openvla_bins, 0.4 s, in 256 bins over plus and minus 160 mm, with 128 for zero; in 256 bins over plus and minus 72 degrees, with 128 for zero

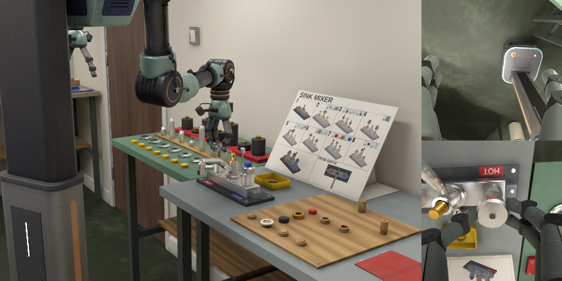R 28 15 1644, 0 97 24, -55 -20 81, 33, tips 0 -26 145, 12 25 146, -12 25 146. L -475 -245 1866, 0 97 24, 87 12 -48, 126, tips 0 75 145, 12 -74 147, -12 -74 147. Base. Camera 531, 0 -97 -24

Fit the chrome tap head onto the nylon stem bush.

129 144 132 128 128 128 36 128 128 128 128 128 128 128 128 128 128 128 128 128 128 128 255 128 128 128 128 128 128 128 128 128 128 128 128
